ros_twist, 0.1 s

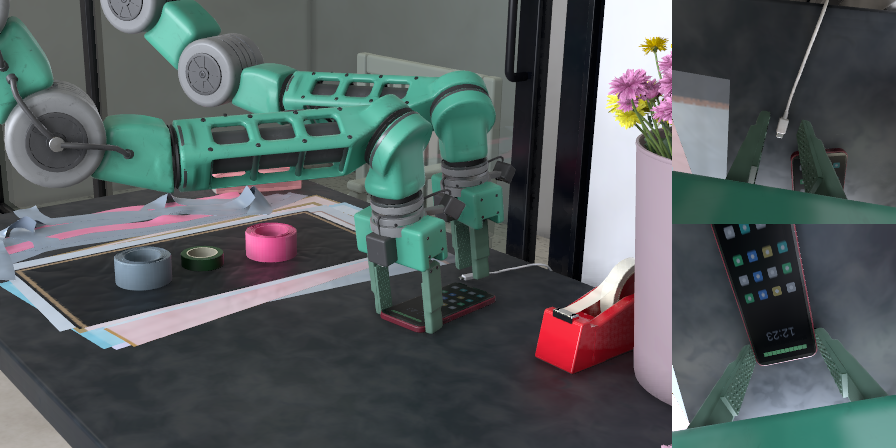R 341 -85 9, 11 13 -99, 74 -67 0, 73. L 433 78 9, 12 7 -99, 49 -87 0, 34. Base. Camera 319 -1252 502, -6 95 -30, 100 6 0

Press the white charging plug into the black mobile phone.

right_twist: {linear: {x: 0.000, y: 0.000, z: 0.000}, angular: {x: 0.00, y: 0.00, z: 0.00}}
right_gripper: {position: 0.064}
left_twist: {linear: {x: 0.001, y: 0.000, z: -0.029}, angular: {x: 0.00, y: 0.00, z: 0.00}}
left_gripper: {position: 0.028}
cmd_vel: {linear: {x: 0.000, y: 0.000}, angular: {z: 0.00}}
